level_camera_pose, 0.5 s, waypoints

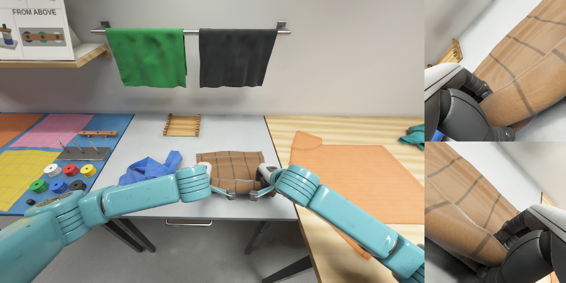R 167 507 289, 0 100 1, 2 -1 100, 20, tips 15 30 124, 21 64 125, 4 65 125. L -24 506 291, 0 100 0, -2 0 -100, 19, tips 15 -27 125, 21 -60 125, 4 -62 126. Base. Head 0 45. Camera 1290, 0 71 71, 100 0 0
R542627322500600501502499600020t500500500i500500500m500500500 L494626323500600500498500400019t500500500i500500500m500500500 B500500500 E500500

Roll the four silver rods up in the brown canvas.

R542627322500600501502499600005t500503500i499498499m500498500 L494627323500600500498500400016t500498500i500501500m500502499
